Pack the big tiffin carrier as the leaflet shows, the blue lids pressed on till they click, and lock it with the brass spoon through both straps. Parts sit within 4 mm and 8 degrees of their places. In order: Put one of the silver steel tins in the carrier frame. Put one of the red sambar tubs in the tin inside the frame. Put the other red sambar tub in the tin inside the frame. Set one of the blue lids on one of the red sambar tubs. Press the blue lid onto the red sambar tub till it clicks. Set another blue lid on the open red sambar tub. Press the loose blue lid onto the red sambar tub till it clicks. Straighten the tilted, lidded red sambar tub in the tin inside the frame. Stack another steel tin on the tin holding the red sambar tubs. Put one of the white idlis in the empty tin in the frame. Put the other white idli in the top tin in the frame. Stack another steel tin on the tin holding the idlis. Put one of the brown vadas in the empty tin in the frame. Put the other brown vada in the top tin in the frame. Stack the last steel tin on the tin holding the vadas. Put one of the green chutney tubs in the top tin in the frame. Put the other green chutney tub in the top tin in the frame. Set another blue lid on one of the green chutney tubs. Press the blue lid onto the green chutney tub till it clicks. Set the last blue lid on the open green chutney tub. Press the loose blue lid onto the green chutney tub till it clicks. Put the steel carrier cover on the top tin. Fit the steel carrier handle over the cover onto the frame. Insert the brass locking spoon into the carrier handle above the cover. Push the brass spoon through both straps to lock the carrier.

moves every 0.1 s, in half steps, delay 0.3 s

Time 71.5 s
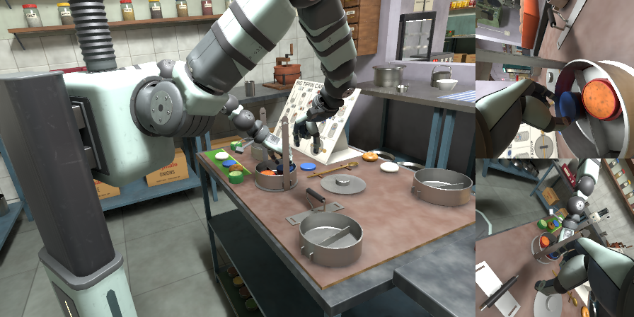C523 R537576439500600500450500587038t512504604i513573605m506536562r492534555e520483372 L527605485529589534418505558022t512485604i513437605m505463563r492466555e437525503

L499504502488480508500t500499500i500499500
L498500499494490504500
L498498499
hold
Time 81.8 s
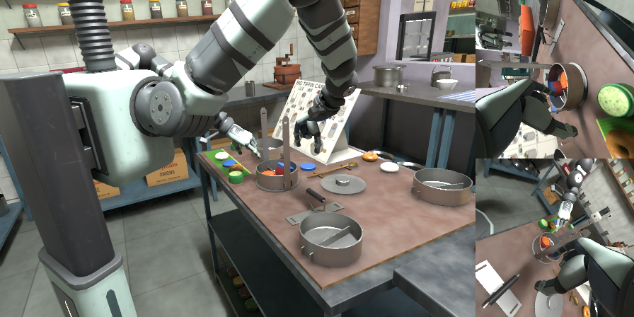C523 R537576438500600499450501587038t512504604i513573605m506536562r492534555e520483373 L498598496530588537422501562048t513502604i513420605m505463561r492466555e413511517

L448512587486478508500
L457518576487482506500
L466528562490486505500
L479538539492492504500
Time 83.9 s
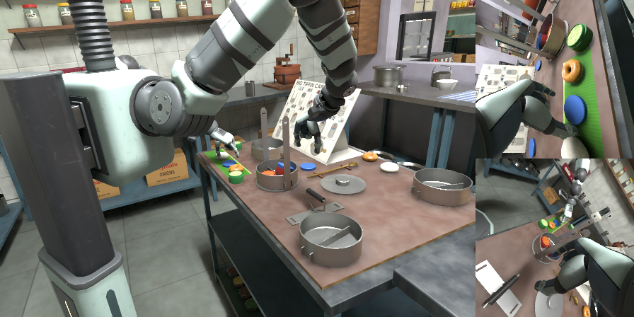C523 R537576438500600499450501587038t512504604i513573605m506536562r492534555e520483373 L479611529512596524408501539047t513502604i513420605m505464562r492466556e396519525

L498524499
L496514499
hold
L496504500498500499500t500498500
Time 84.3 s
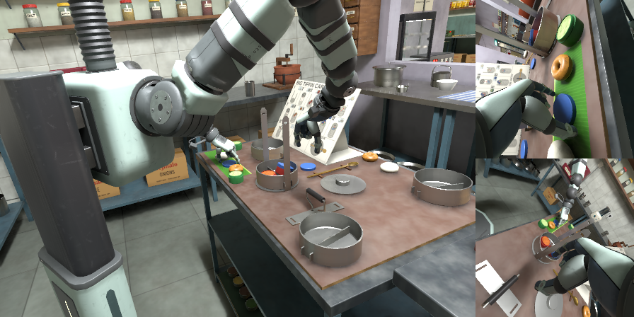C523 R537576438500600499450501587038t512504604i513573605m506536562r492534555e520483373 L479618529512596525408501539047t513502604i513420605m505464562r492466556e398524525

hold
hold
Lt501496500i500502500
L496502500t501493500i500505500
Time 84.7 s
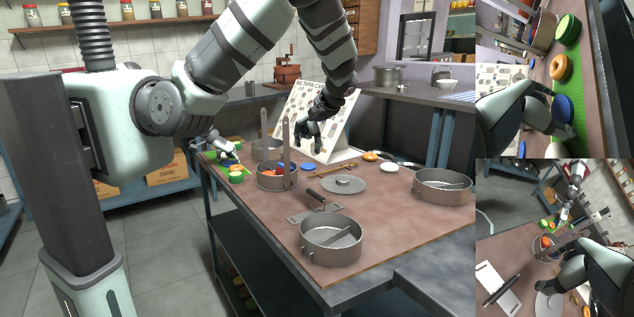C523 R537576438500600499450501587038t512504604i513573605m506536562r492534555e520483373 L479619529512596524408502539048t512503604i512420605m505464562r492466556e399525525

hold
Lt500492501i500506500
L498502499t500492501i500506500
Lt501492501i501506501
Lt501493500i500506500
Li500506500
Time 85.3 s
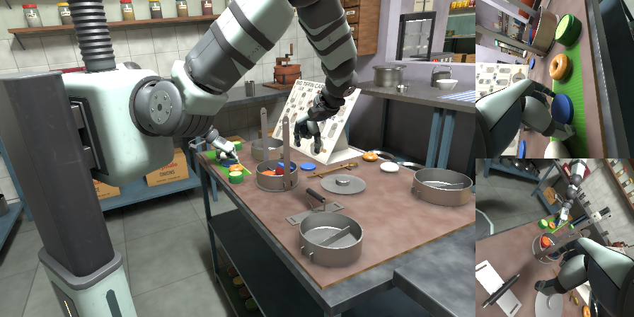C523 R537576438500600499450501587038t512504604i513573605m506536562r492534555e520483373 L479619529512596524408502539044t512500604i512424605m505464562r492466556e399525525

Lt501495500i500505500
Li500505500
Lt501494500i500506500
Lt501498500i501501500
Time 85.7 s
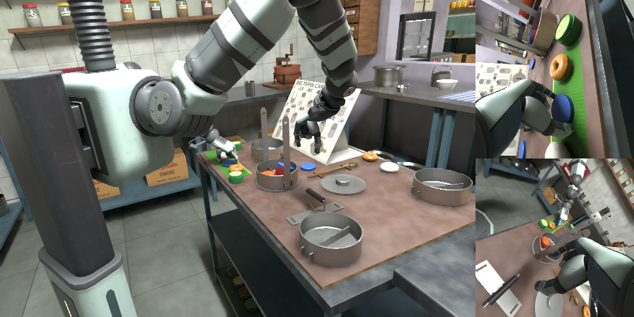C523 R537576438500600499450501587038t512504604i513573605m506536562r492534555e520483373 L479619529512596524408502539038t511497604i512429605m505464562r492466556e399525525

L496498500t501491501i501506500r500500499
L496478499t502485500i502513499m500500498r500500498e491490501
L500454496500504500500t502481499i502518498m500500497r500500497e489478500
L510436480501510498500
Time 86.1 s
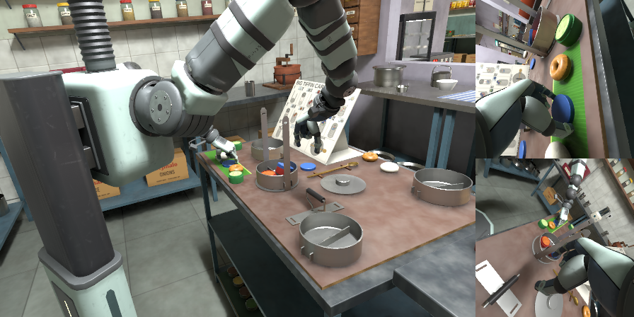C523 R537576438500600499450501587038t512504604i513573605m506536562r492534555e520483373 L479619529512596524408502539037t511497604i512430605m505464562r492466556e399525525

L519432460500518500500t501482498i502519497m500500497r500500498
L532444437500526500500m500500497r500500498
L545458421500530500500r500500498
L550468412500532500500m500500497r500500498
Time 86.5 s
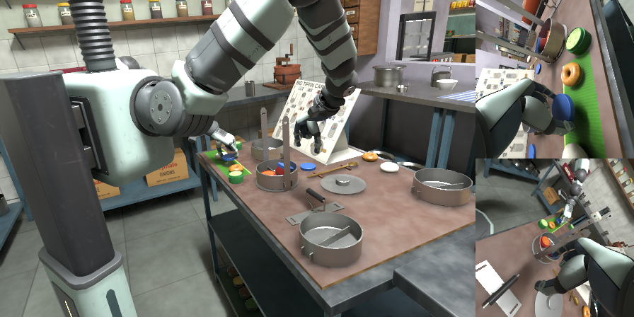C523 R537576438500600499450501587038t512504604i513573605m506536562r492534555e520483373 L480609526514596524410502544034t513494604i513431605m505464559r492466553e396520525

L547474409500534500500e555490478
L543478407500534500500m500500498r500500498e556496476
L542484405500534500500
L546488406500534500500m500499498r500499498
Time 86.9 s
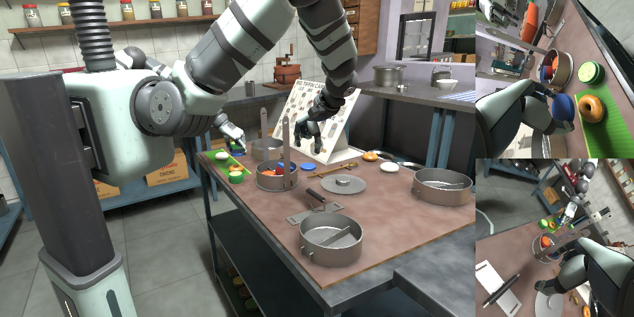C523 R537576438500600499450501587038t512504604i513573605m506536562r492534555e520483373 L491600508519596520423502564034t512494604i513431605m505464556r492466550e405513521

L549492409499534497500
L550502425499530497500
L550514446500522500500
L541526471500514500500r500499499
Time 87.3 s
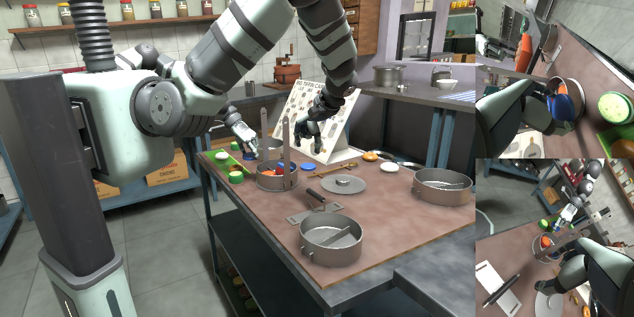C523 R537576438500600499450501587038t512504604i513573605m506536562r492534555e520483373 L500597490522596515440501580034t512494604i513431605m505463554r492466549e418512515

L529532492
L513520500501502498500
L502506501
hold
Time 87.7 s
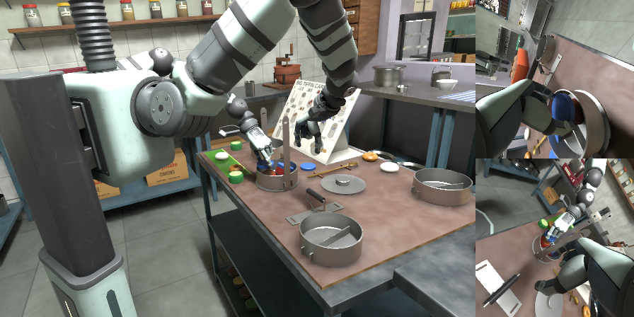C523 R537576438500600499450501587038t512504604i513573605m506536562r492534555e520483373 L511600477525596511455502589034t512494604i513431605m505463553r492465548e431516507

hold
hold
hold
hold
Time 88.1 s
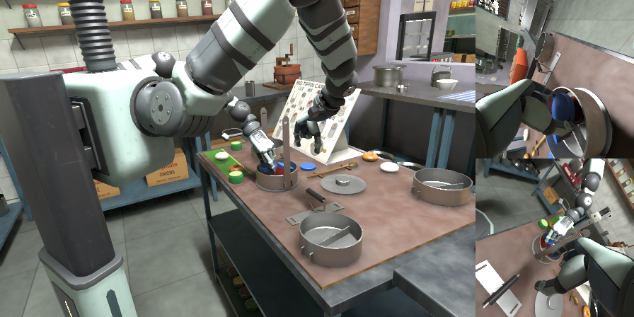C523 R537576438500600499450501587038t512504604i513573605m506536562r492534555e520483373 L513603477526596511456502590034t512494604i513431605m505463553r492464547e433519505

L496498500
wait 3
L496508500
L495518502502500501500
L496522500
L498518499
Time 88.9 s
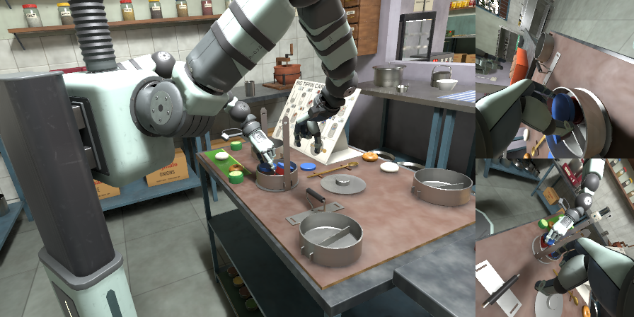C523 R537576438500600499450501587038t512504604i513573605m506536562r492534555e520483373 L513603478526596511456502590034t512494604i513431605m505463553r492464547e433519505

L498514499
L497512501
hold
hold
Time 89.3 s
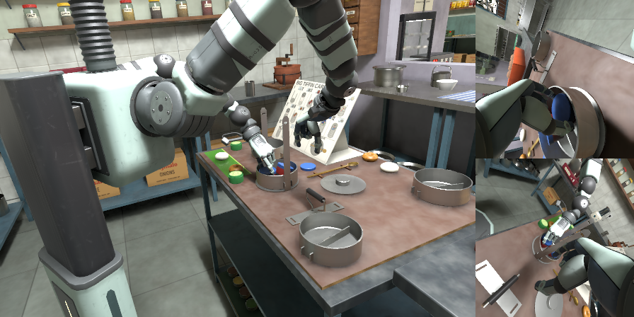C523 R537576438500600499450501587038t512504604i513573605m506536562r492534555e520483373 L513607478525596512456501590034t512494604i513431605m505463553r492464547e434521505

hold
Lt500491500i500509499
Lt500501500i500501500
Li500499500
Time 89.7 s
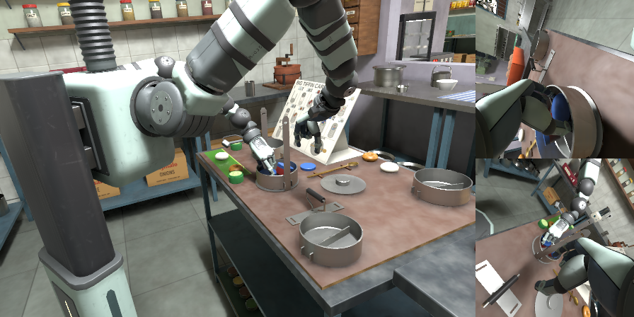C523 R537576438500600499450501587038t512504604i513573605m506536562r492534555e520483373 L513609478525596512456501590034t512494604i513431605m505463553r492464547e434523505

hold
Lt500501500i500499500
hold
Lt500505500i500495500
Lt500504500i500494500m500501504r500501504
Lt500502500m500501506
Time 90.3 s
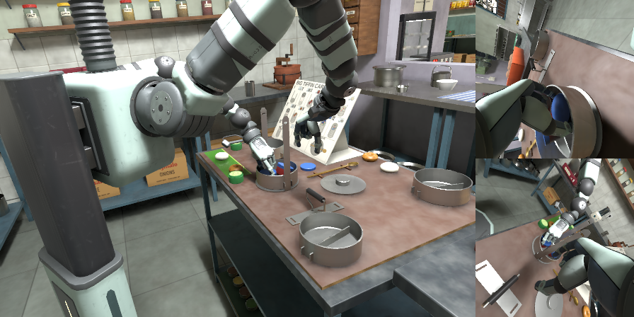C523 R537576438500600499450501587038t512504604i513573605m506536562r492534555e520483373 L513609478525596512456501590038t512496604i513429605m505463553r492464547e434523505

Lt501499500i500498500m500501507r500500505
Lm500500505r500501505
Lt500499500m500500504
Lr500501503
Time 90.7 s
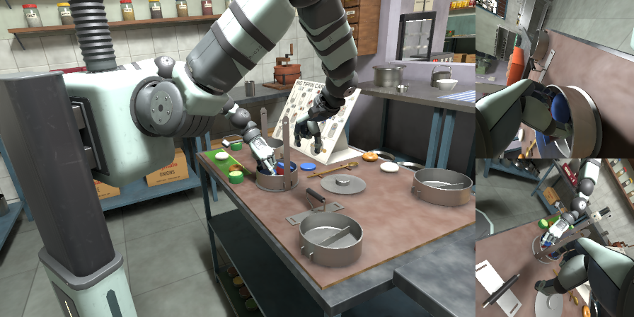C523 R537576438500600499450501587038t512504604i513573605m506536562r492534555e520483373 L513609478525596512456501590044t512500604i513423605m505464557r492465550e434523505

hold
L496492499
L496480500e496498505
L497478503t500496500i500504500e494492504
L497488501t500492500i500508500e500498500
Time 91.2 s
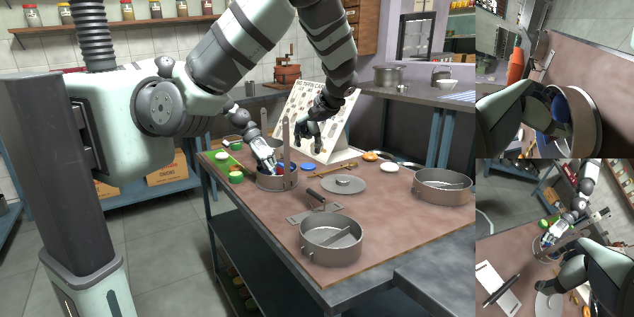C523 R537576438500600499450501587038t512504604i513573605m506536562r492534555e520483373 L513609478525596512456501590043t513499604i513423605m505464562r492466555e434523505

Lt500489500i500511500
Lt500489500i500511500
Lt500490500i500505500
Lt500498500i500505500
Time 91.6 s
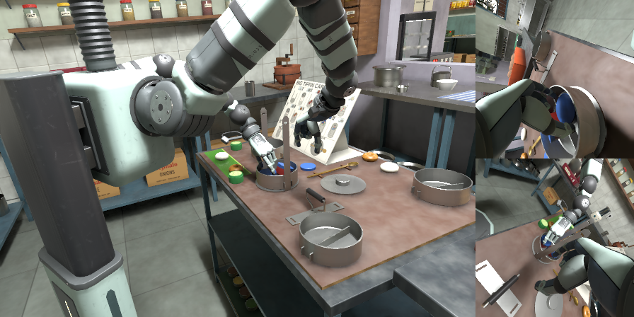C523 R537576438500600499450501587038t512504604i513573605m506536562r492534555e520483373 L513606478525596512455501590040t513497604i513425605m505464562r492466555e433521506

Lt500499500
Lt500502500i500501500
Lt501488498i501511498m500500499r500500499
Lt500499500i500501500m500499500r499500500
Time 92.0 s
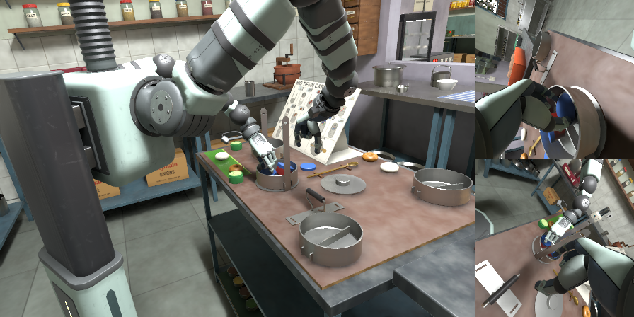C523 R537576438500600499450501587038t512504604i513573605m506536562r492534555e520483373 L513606478525596512456501590022t512484604i513436605m505464562r492466555e433521506

Lt500498500i500502500r500500501
Li499496501m500500501r500500501
hold
Lt500501500
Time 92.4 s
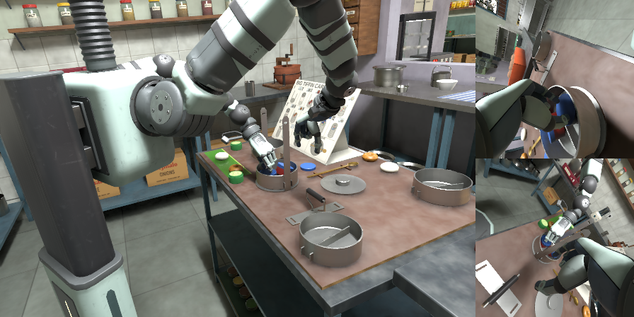C523 R537576438500600499450501587038t512504604i513573605m506536562r492534555e520483373 L513606478525596512456501590013t513480604i513443604m505464562r492466555e433521506

Li500499500
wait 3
L496500500
L496504500
L498510499
L500514500
L497520501
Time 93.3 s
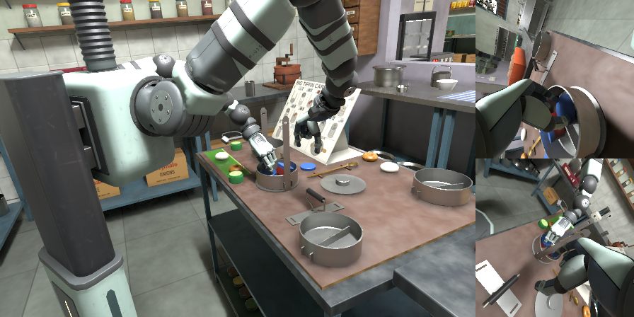C523 R537576438500600499450501587038t512504604i513573605m506536562r492534555e520483373 L513606478525596512456501590018t513483604i513439605m505464563r492466556e433521506

L497526501
L499528504t501498501
Lt501495500i501503500m500500499r500500499
L498522506t501489498i501509498m500500498r500500498
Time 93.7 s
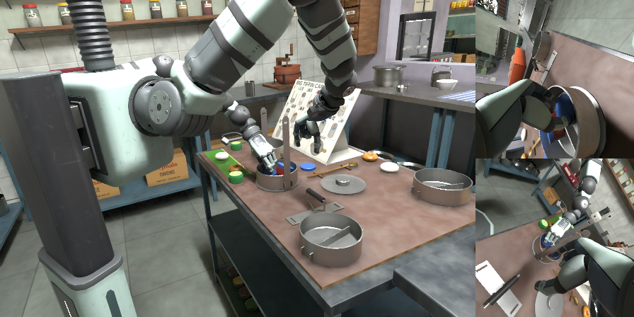C523 R537575438500600499450501587038t512504604i513573605m506536562r492534555e520483373 L513607478526596512456501590019t512484604i513440605m505464563r492466556e433522506

L497512503t502482496i502515496m500500497r500500497
L497502503t501485497i501512497r500500498
L495490502t501502501i500495502m499500500r500500501
R494496498 L494482498t500524503i498473504m500500502
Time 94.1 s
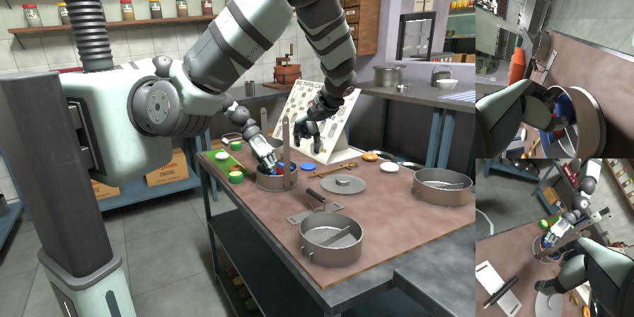C523 R537576438500600499450501587038t512504604i513573605m506536562r492534555e520483373 L513607478526596512456501590019t512484604i513441605m505464562r492466555e434522505

Lt500530502i499469502r500500502
L494494498m500500502
hold
Lt500504500i500497500
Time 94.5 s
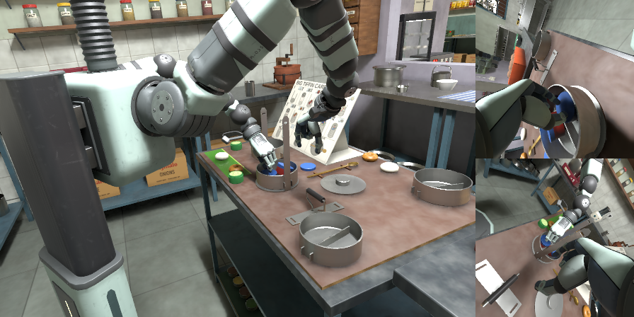C523 R538576439499600499450501587038t512504604i513573605m506536562r492534555e520483373 L513606479525596512455501590007t513475603i513446604m505464560r492466554e433521506

hold
hold
hold
hold
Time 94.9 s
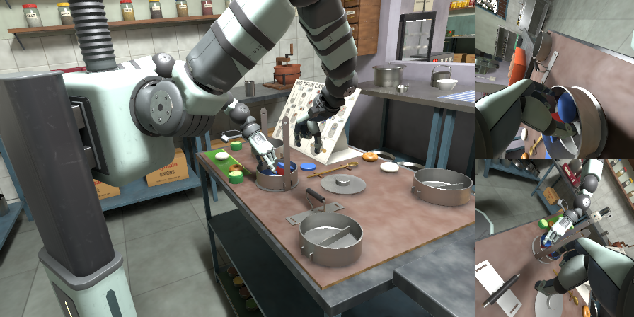C523 R537576438500600499450501587038t512504604i513573605m506536562r492534555e520483373 L513605478525596512456501590047t513502604i513419605m505464562r492466555e433520506

hold
L499508497
L500516496
L500518496
L498518499
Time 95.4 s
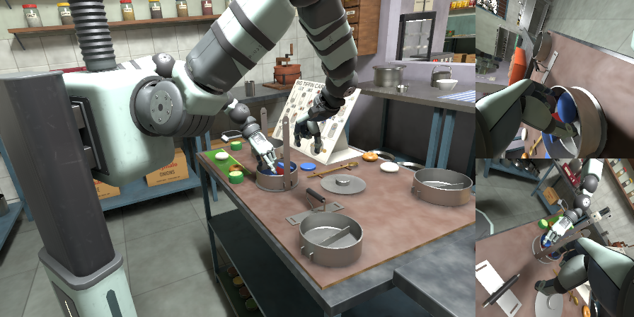C523 R537576438500600499450501587038t512504604i513573605m506536562r492534555e520483373 L513605478525596512456501590048t513502605i513419605m505464563r492466555e433520506

hold
L498502499
hold
Lt500497500i500503500
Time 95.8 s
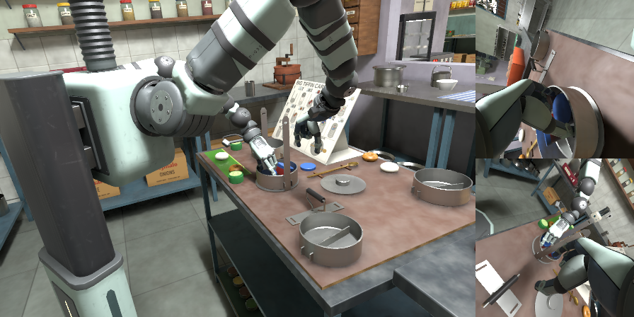C523 R537576438500600499450501587038t512504604i513573605m506536562r492534555e520483373 L513609478525596512456501590048t513502605i513419605m505464563r492466555e434523505

Lt500496500i500504500
Li500504500
Lt500496500i500504500
Lt500497500i500504500
Lt500497500i500504500
Lt500497500i500504500
Lt500497500i500504500
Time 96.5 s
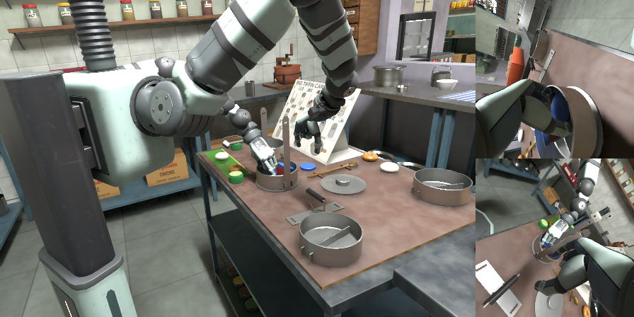C523 R537576438500600499450501587038t512504604i513573605m506536562r492534555e520483373 L513610478525596512456501590041t513498605i513424606m505464563r492466555e434523505

Lt500497500i500504500
Lt500499500i500502500
Lt500492500i501509500m500500498r500500499
Lt500485499i501515499m500500497r500500497
Lt500483499i501517498
Lt501482498i501518497m500500497
Lt501482498m500500497r500500498
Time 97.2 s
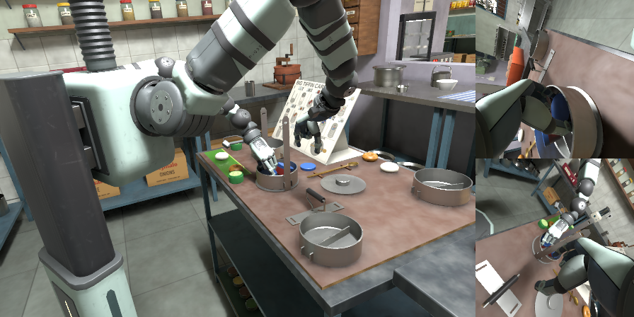C523 R537576438500600499450501587038t512504604i513573605m506536562r492534555e520483373 L513610478525596512456501590035t513494605i513429606m505464562r492466555e434523505

Lr500500498
Lm500500497r500500498
hold
L496488500i502517498m500500497r500500498
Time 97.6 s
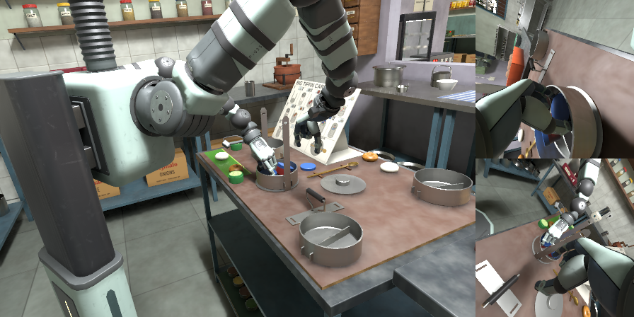C523 R537576438500600499450501587038t512504604i513573605m506536562r492534555e520483373 L513610478525596512456501590034t513494605i512430605m505464559r492466552e434523505

L496472500
L497460501
L498458499m500499499r500499498
L496466499
L496484499499500502500
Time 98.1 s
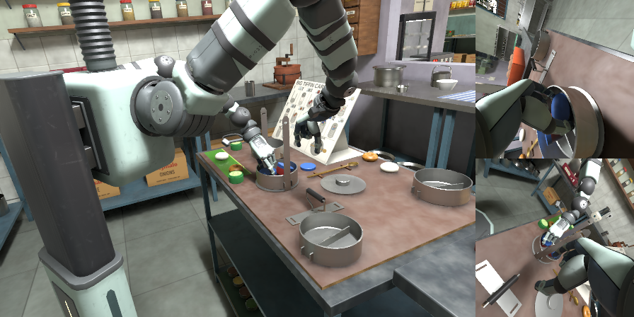C523 R537576438500600499450501587038t512504604i513573605m506536562r492534555e520483373 L513607478525596512456501590034t513493605i513430605m505464554r492466549e434521505

hold
Lm500499499r500499499
hold
hold
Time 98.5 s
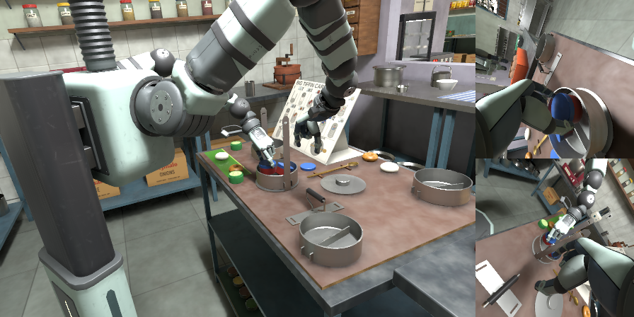C523 R537576438500600499450501587038t512504604i513573605m506536562r492534555e520483373 L513601478525596512455501590034t513493605i513430605m505463553r492465547e432517505

L496510500503500497500
L493522502506500496500
L493528502
L496528500
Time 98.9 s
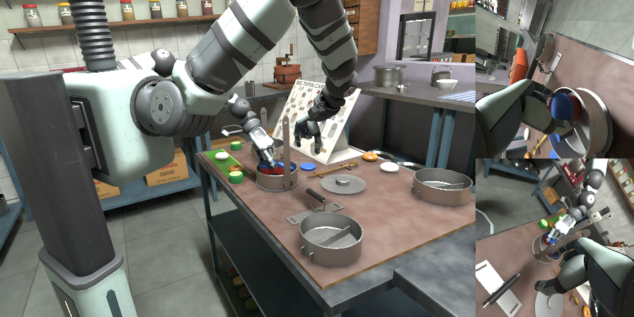C523 R537576438500600499450501587038t512504604i513573605m506536562r492534555e520483373 L513601478525596512455501590034t513493605i513430605m505462552r492464547e433517505

L498526499
L498520499e504526501
L498510499e502516501
L496502500e503506499
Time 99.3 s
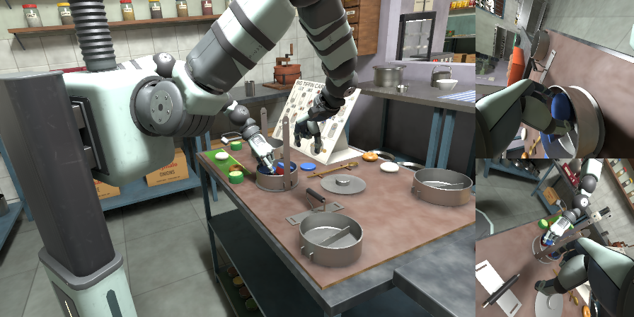C523 R537576438500600499450501587038t512504604i513573605m506536562r492534555e520483373 L512608478526596514455499590034t513493605i513430605m505462552r492464546e433520505

Le503504499
hold
hold
Lt501486499i500513499
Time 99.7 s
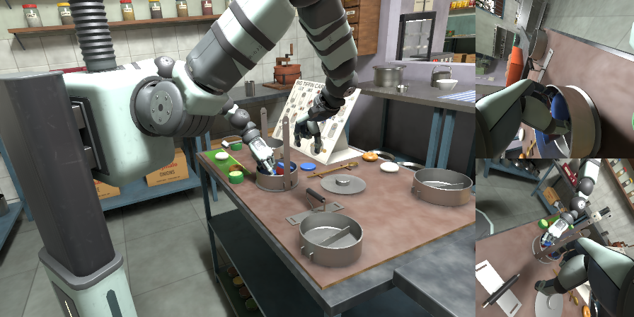C523 R537576438500600499450501587038t512504604i513573605m506536562r492534555e520483373 L513610478526596514455499590034t513493605i513430605m505462552r492464546e434523505

Lt500495500i500504500
Lt500501500i501500500
Li501500500
Lt500501500i501500500
Lt500501500i500499500
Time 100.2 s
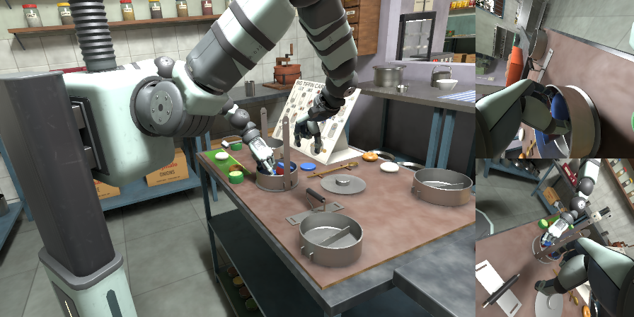C523 R537576438500600499450501587038t512504604i513573605m506536562r492534555e520483373 L512610478526596514455499589035t513493605i512430605m505462552r492464546e434523506

Lt500503500i500497500
hold
L498494499m500500501r500500501
L498476499t500499500i500499500m500501504r500501504
L495458502500498500500t500499500m500500505r500501505
L486454508499490502500m500500505r500500505
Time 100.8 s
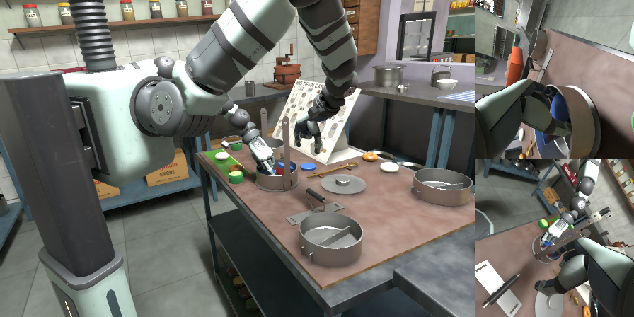C523 R537576438500600499450501587038t512504604i513573605m506536562r492534555e520483373 L512610478526596514455499589041t513497605i513426605m505462552r492464546e434523506

L477456515497482501500m500500505r500501505
L465468525495474502500m500501504r500501504
L454480536495468502500m500501504
L450490541495464502500
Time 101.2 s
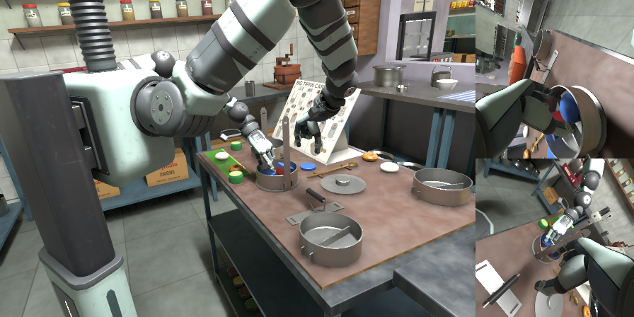C523 R537576438500600499450501587038t512504604i513573605m506536562r492534555e520483373 L512604479526596514454499589040t513497605i513425605m505462556r492465551e431517506

L454496543495464502500
L460498543493464502500e455504528
L466498545493462502500e456506526
L472498547493462502500
